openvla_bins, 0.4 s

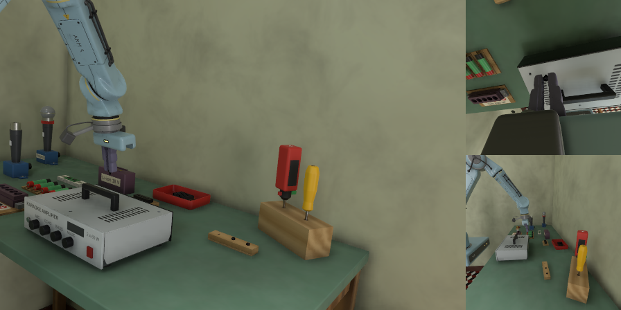R -297 26 912, -2 96 28, 82 18 -55, 7. Base. Camera 352, 10 -98 -18

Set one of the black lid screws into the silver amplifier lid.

99 142 138 128 128 128 19 128 128 128
